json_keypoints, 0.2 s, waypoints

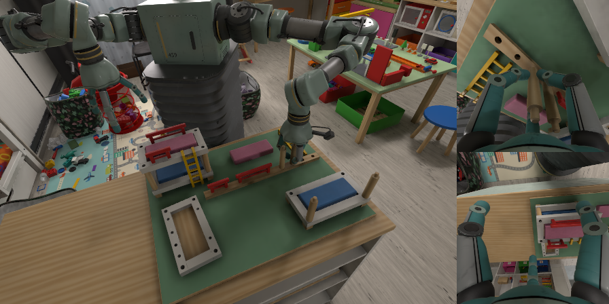R 448 -63 267, 0 0 -100, 0 100 0, 142, tips 0 -82 147, 71 41 147, -71 41 147. L 346 437 58, 0 0 -100, 94 34 0, 13, tips 0 16 145, 12 -7 145, -12 -7 145. Base. Camera 900 417 611, -68 -25 -69, -25 96 -10
{"right": {"points": [448.1, -63.0, 387.4, 447.6, -144.0, 267.4, 447.9, 18.1, 267.4], "thumb": [0.0, -81.8, 146.7], "index": [70.7, 40.8, 146.7], "middle": [-70.7, 40.8, 146.7]}, "left": {"points": [346.2, 436.7, 178.0, 361.4, 442.4, 58.0, 330.5, 431.3, 58.1], "thumb": [0.0, 15.6, 145.2], "index": [12.1, -6.8, 145.0], "middle": [-11.9, -7.0, 145.0]}, "base": [0.0, 0.0, 0.000]}

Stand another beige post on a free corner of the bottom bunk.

{"right": {"points": [448.0, -62.9, 387.4, 447.6, -143.9, 267.4, 447.9, 18.2, 267.5]}, "left": {"points": [346.5, 437.0, 205.5, 355.7, 440.4, 85.4, 336.9, 433.7, 85.5], "thumb": [0.0, 6.0, 139.9], "index": [-0.9, 0.2, 138.0], "middle": [0.7, 1.0, 137.1]}, "base": [-0.1, 0.0, 0.000]}
